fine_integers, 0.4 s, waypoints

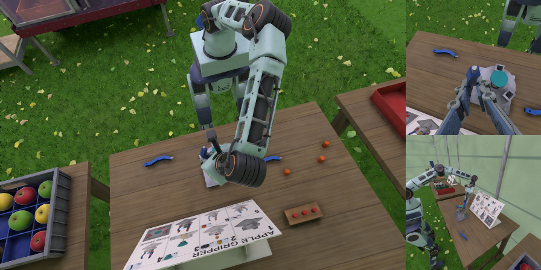R 515 -183 1063, -53 -24 -82, -49 87 6, 13. Base. Camera 812 -188 1725, -51 2 -86, 24 96 -12
51508,-18295,106336,6704,-24407,1280,1289,0,0,0

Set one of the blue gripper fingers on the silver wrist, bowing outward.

51488,-18351,105877,6704,-24460,1234,7,-3,25,1
